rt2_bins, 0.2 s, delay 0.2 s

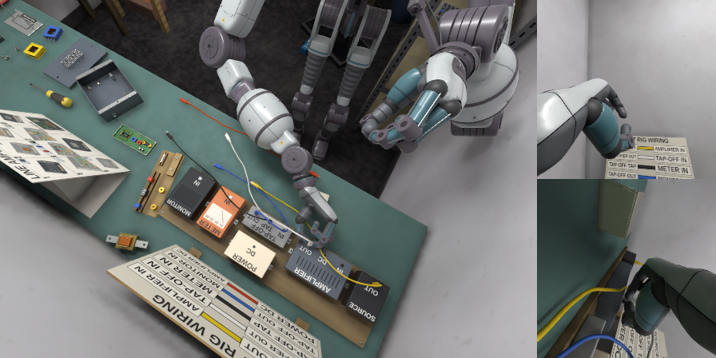R 801 93 872, 97 -2 -25, 3 100 3, 0, tips 21 46 134, 27 69 137, 9 56 79. L 687 70 1311, 68 -51 -52, -69 -21 -70, 5, tips 24 -40 133, 27 -77 135, 8 -54 93. Base. Camera 908 -16 1650, -32 -9 -94, -33 94 3

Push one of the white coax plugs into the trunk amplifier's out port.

0 128 128 128 128 128 128 243 128 122 130 127 136 130 127 128 131 128 128 128 128 128 128 244 128 128 128 128 128 128 128 128 128 128 128 128
